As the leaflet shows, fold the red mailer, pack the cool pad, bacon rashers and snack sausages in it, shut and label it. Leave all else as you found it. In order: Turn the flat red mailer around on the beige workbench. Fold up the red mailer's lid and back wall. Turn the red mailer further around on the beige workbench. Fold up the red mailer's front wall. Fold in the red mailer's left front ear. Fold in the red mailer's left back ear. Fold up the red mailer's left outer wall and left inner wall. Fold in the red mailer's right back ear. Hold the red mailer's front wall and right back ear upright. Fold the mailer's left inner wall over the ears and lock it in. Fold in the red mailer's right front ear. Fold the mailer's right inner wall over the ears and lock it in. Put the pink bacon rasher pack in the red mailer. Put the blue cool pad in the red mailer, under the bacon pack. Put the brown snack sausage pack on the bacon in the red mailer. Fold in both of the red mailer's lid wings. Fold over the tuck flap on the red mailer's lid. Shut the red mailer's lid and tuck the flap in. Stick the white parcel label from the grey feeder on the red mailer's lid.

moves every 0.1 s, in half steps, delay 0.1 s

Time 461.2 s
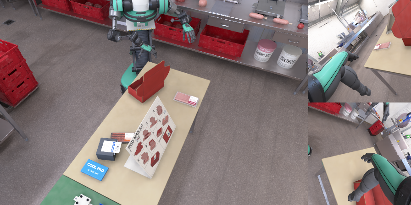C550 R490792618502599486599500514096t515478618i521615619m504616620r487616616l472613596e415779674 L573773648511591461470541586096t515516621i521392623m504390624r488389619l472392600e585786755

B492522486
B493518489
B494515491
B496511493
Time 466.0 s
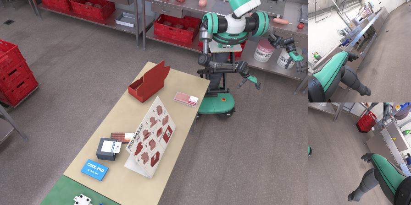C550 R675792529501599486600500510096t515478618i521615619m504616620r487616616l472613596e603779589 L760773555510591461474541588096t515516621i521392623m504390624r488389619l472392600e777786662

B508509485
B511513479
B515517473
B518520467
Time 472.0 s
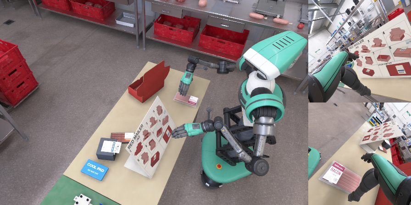C550 R564803531500600500459500409096t515478618i521615619m504616620r487616616l472613596e641792581 L542773415459591500591541504096t515516621i521392623m504390624r488389619l472392600e642786373

R514618500
R510610501500498500500
R504584500
R502552499
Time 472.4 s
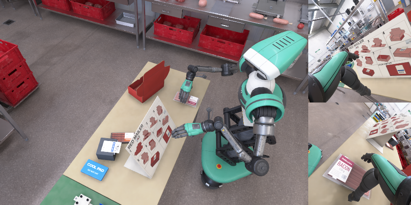C550 R566825531501600500460500409096t515478618i521615619m504616620r487616616l472613596e650797580 L542773415459591500591541504096t515516621i521392623m504390624r488389619l472392600e642786373

R500524500
hold
hold
hold
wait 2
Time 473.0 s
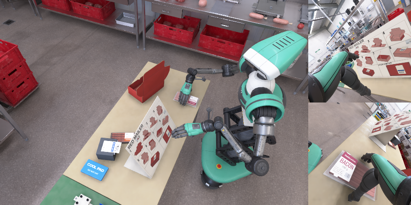C550 R566828531500600500460500409096t515478618i521615619m504616620r487616616l472613596e651798580 L542773415459591500591541504096t515516621i521392623m504390624r488389619l472392600e642786373

R500498500
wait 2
R500498500
hold
Rt500503502i500498502m500496502r500496502l500497502
R500500500t500505503i500496503m500494503r500494503l500495504
Ri500494503m500494503l500496503
R500502500t500506503i500492504m500495503r500495503l500496503
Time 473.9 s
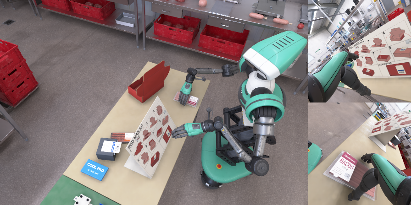C550 R566828531500600500460500409096t515482620i521612621m504611623r487612619l472610599e651797580 L542773415459591500591541504096t515516621i521392623m504390624r488389619l472392600e642786373

Rt500505502i500494503m500495502r500496502l500494504
Rt500505502i500495502m500495501r500496502l500494504
Rt500505502i500495502m500495501r500496501
Rt500502501r500496501l500496502
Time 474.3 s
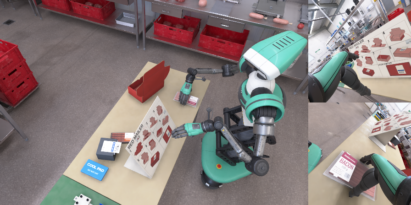C550 R566828531500600500460500409096t515487622i521604625m504607624r487607621l472603603e651798580 L542773415459591500591541504096t515516621i521392623m504390624r488389619l472392600e642786373

Rt501498499i500497501r500494500l500496502
Ri500499500m500495500
Rm500494500r500495500l500502499
Rm500494501r500495500
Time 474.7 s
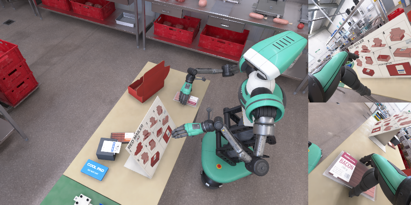C550 R566828531500600500460500409096t515485622i521603625m504604624r488601621l472599605e651798579 L542773415459591500591541504096t515516621i521392623m504390624r488389619l472392600e642786373

Rm500493501r500499500
Rm500493501
Rl500504498
Rm500494500
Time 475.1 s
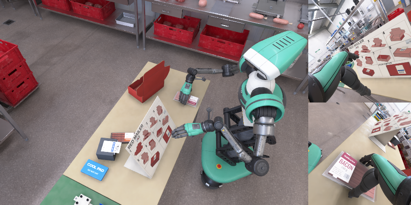C550 R566828531500600499460499409096t516485621i521603625m504599625r487599621l472602603e651798579 L542773415459591500591541504096t515516621i521392623m504390624r488389619l472392600e642786373

Rm500494500
Rt499502501i500497501m500499501l500499500
Rt499513503i500492502m500497501r500498500
Rt500524505i500486503m500494501r500497501l500498501
R500500500t501531504i500484502m500490500r500495501l499497502 L500498507500504500500
